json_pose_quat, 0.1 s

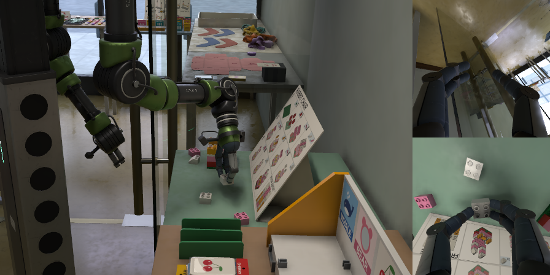R 360 -246 830, 0 0 -100, 31 95 0, 25, tips 0 -21 144, 12 21 146, -12 21 146. L 242 270 724, 43 46 -78, -19 89 42, 41, tips 0 29 145, 12 -28 147, -12 -28 147. Base. Camera -406 -1196 1436, 54 75 -37, 81 -58 2
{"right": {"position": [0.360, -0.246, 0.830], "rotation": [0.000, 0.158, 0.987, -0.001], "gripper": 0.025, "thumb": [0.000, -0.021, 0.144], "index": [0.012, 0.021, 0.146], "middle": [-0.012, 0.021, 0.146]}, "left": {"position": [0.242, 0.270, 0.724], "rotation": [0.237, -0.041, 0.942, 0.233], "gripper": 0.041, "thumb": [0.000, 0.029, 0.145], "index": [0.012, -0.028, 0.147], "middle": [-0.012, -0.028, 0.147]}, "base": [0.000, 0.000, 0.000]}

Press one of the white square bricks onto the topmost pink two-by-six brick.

{"right": {"position": [0.402, -0.200, 0.856], "rotation": [0.000, -0.029, 1.000, -0.001], "gripper": 0.010, "thumb": [0.000, 0.010, 0.128], "index": [0.012, -0.005, 0.135], "middle": [-0.012, -0.007, 0.134]}, "left": {"rotation": [0.236, -0.041, 0.942, 0.234], "thumb": [0.000, 0.029, 0.146], "index": [0.012, -0.029, 0.146], "middle": [-0.012, -0.029, 0.146]}}
